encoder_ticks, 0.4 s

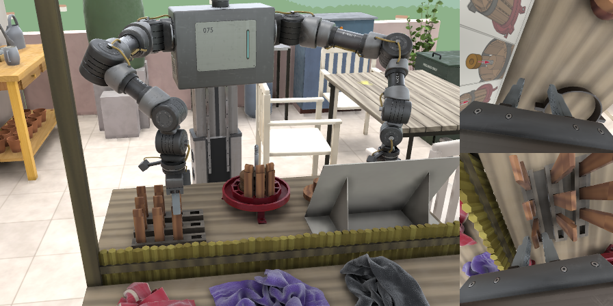R joints 91 27 -123 90 -58 1 70, 539 -250 136, 0 0 -100, -99 11 0, 24. L joints 79 56 -122 87 -48 -4 -142, 455 480 50, 0 0 -100, -99 -12 0, 48. Torso joints 868. Base. Camera 1662 -349 802, -89 21 -41, 23 97 -2
3087,2357,653,3076,1387,2059,2839,24,2948,2681,655,3035,1502,2002,434,48,868,0,0,2048

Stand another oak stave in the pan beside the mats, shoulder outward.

3081,2355,653,3072,1390,2054,2838,24,2948,2681,655,3034,1502,2002,434,48,868,0,0,2048
